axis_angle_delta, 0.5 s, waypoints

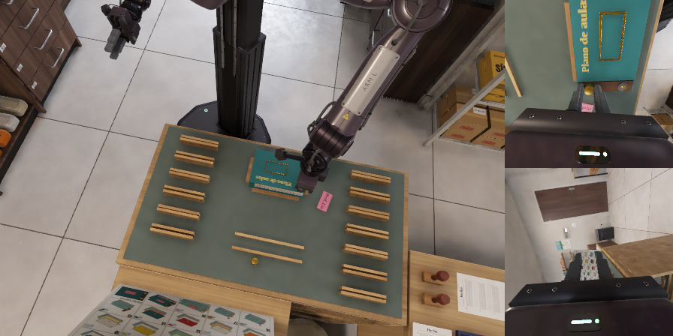R 289 -160 158, 90 41 -14, -15 0 -99, 26. L 199 525 72, 0 0 -100, -92 -38 0, 19. Base. Camera 604 609 988, -34 -22 -91, -65 76 6

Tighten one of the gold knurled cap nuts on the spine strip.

right position: 0.0 0.0 0.0; rotation: 0.85 0.52 0.13 0.1
left position: 0.0 -0.1 0.0; rotation: 0.00 0.00 -1.00 59.2; gripper: 0.0
base: 0.0 0.0 0.0
